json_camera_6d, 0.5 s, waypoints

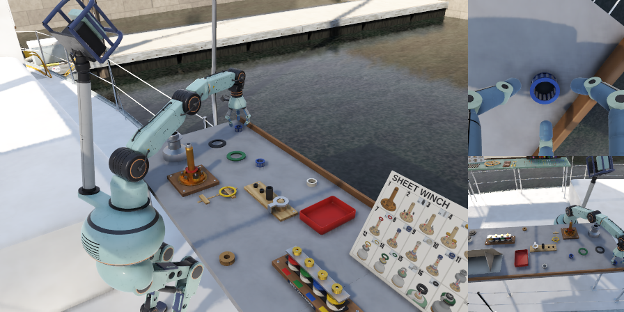R 23 -178 2154, 6 85 53, 87 -31 40, 68, tips 0 -42 147, 37 21 147, -36 21 147. Base. Camera 941, -5 -87 -49
{"arm": {"position": [0.023, -0.178, 2.154], "rotation": [-0.496, -0.432, 0.753, 0.866, -0.306, 0.395], "gripper": 0.068, "thumb": [0.000, -0.042, 0.147], "index": [0.037, 0.021, 0.147], "middle": [-0.036, 0.021, 0.147]}, "base": [0.000, 0.000, 0.000]}

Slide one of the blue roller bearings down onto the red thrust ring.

{"arm": {"position": [0.023, -0.167, 2.163], "rotation": [-0.496, -0.431, 0.753, 0.866, -0.309, 0.394], "gripper": 0.057, "thumb": [0.000, -0.036, 0.147], "index": [0.032, 0.018, 0.147], "middle": [-0.032, 0.018, 0.147]}, "base": [0.000, 0.000, 0.000]}
